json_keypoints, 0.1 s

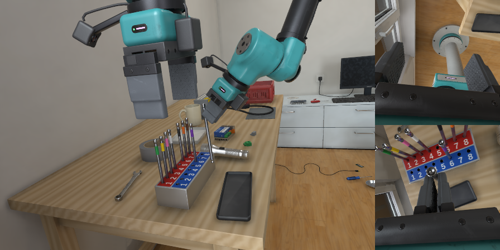R 636 -3 200, 64 -2 -76, -18 -98 -13, 6. L 591 307 309, 0 0 -100, 0 -100 0, 94. Camera 440 610 369, 38 -88 -28, -92 -36 -12
{"right": {"points": [558.5, -0.5, 291.5, 638.1, 10.3, 201.4, 633.4, -15.5, 198.0]}, "left": {"points": [591.4, 307.1, 429.0, 591.3, 250.0, 309.1, 591.4, 364.0, 309.0]}}

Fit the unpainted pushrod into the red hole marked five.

{"right": {"points": [562.4, 2.3, 288.4, 650.3, 9.7, 206.4, 648.6, -10.2, 205.2]}, "left": {"points": [591.4, 307.2, 429.0, 591.3, 250.1, 309.0, 591.4, 364.1, 308.9]}}
